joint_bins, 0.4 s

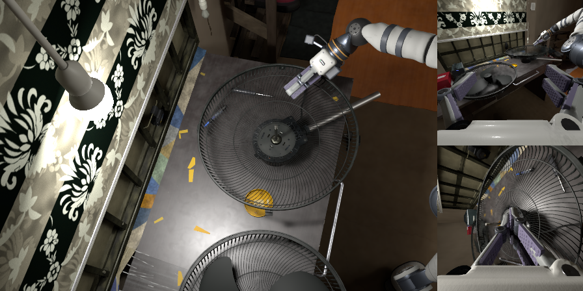R joints 64 139 95 79 12 -57 159, 194 -690 186, 81 -5 -58, -57 -32 -76, 0. L joints 159 88 59 138 -11 -32 107, 318 101 270, 19 -98 -7, -98 -19 -10, 120. Torso joints 366. Camera 543 -195 1262, -8 -39 -92, -87 48 -13

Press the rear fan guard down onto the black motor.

130 119 131 169 133 177 117 0 128 128 128 128 128 128 128 255 128
